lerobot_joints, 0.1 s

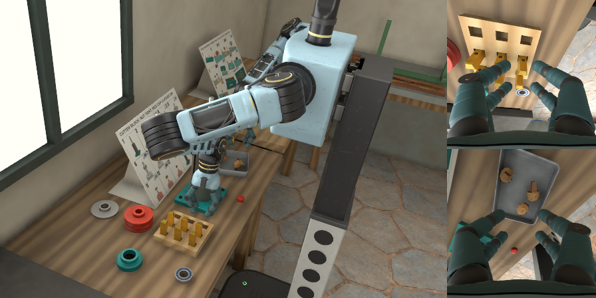R joints 77 65 -125 125 54 -57 -143, 295 -246 131, 0 0 -100, -81 -59 0, 44, tips 19 -30 131, 19 30 131, -19 30 131, -19 -30 131. L joints 70 37 -122 120 -127 75 -75, 265 161 115, -3 20 -98, -99 -15 0, 29, tips 19 23 131, 19 -23 131, -19 -22 131, -19 22 131. Torso joints 810. Base. Camera -81 1073 954, 26 -80 -53, -92 -37 11
{"right_j1.pos": 76.7, "right_j2.pos": 65.0, "right_j3.pos": -125.1, "right_j4.pos": 125.0, "right_j5.pos": 53.7, "right_j6.pos": -57.3, "right_j7.pos": -143.0, "right_grip.pos": 39, "right_thumb_x.pos": 18.6, "right_thumb_y.pos": -29.9, "right_thumb_z.pos": 131.3, "right_index_x.pos": 18.6, "right_index_y.pos": 30.3, "right_index_z.pos": 131.3, "right_middle_x.pos": -18.6, "right_middle_y.pos": 29.8, "right_middle_z.pos": 131.0, "right_ring_x.pos": -18.6, "right_ring_y.pos": -29.8, "right_ring_z.pos": 130.8, "left_j1.pos": 69.6, "left_j2.pos": 37.0, "left_j3.pos": -122.0, "left_j4.pos": 119.9, "left_j5.pos": -127.0, "left_j6.pos": 74.9, "left_j7.pos": -74.8, "left_grip.pos": 26, "left_thumb_x.pos": 18.6, "left_thumb_y.pos": 22.5, "left_thumb_z.pos": 130.9, "left_index_x.pos": 18.6, "left_index_y.pos": -22.5, "left_index_z.pos": 131.2, "left_middle_x.pos": -18.6, "left_middle_y.pos": -22.3, "left_middle_z.pos": 130.9, "left_ring_x.pos": -18.6, "left_ring_y.pos": 22.1, "left_ring_z.pos": 130.8, "t1.pos": 810.1, "forward.pos": 0.0, "left.pos": 0.0, "turn_left.pos": 0.0}

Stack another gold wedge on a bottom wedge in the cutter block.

{"right_j1.pos": 76.7, "right_j2.pos": 65.0, "right_j3.pos": -125.1, "right_j4.pos": 124.9, "right_j5.pos": 53.7, "right_j6.pos": -57.2, "right_j7.pos": -143.0, "right_grip.pos": 40, "right_thumb_x.pos": 18.6, "right_thumb_y.pos": -29.7, "right_thumb_z.pos": 131.3, "right_index_x.pos": 18.6, "right_index_y.pos": 30.1, "right_index_z.pos": 131.3, "right_middle_x.pos": -18.6, "right_middle_y.pos": 30.0, "right_middle_z.pos": 131.4, "right_ring_x.pos": -18.6, "right_ring_y.pos": -30.1, "right_ring_z.pos": 130.8, "left_j1.pos": 66.5, "left_j2.pos": 34.3, "left_j3.pos": -125.9, "left_j4.pos": 115.3, "left_j5.pos": -132.5, "left_j6.pos": 71.1, "left_j7.pos": -80.4, "left_grip.pos": 26, "left_thumb_x.pos": 18.6, "left_thumb_y.pos": 22.5, "left_thumb_z.pos": 130.9, "left_index_x.pos": 18.6, "left_index_y.pos": -22.6, "left_index_z.pos": 131.2, "left_middle_x.pos": -18.6, "left_middle_y.pos": -21.9, "left_middle_z.pos": 130.9, "left_ring_x.pos": -18.6, "left_ring_y.pos": 21.7, "left_ring_z.pos": 130.4, "t1.pos": 810.1, "forward.pos": -0.1, "left.pos": 0.1, "turn_left.pos": 0.0}
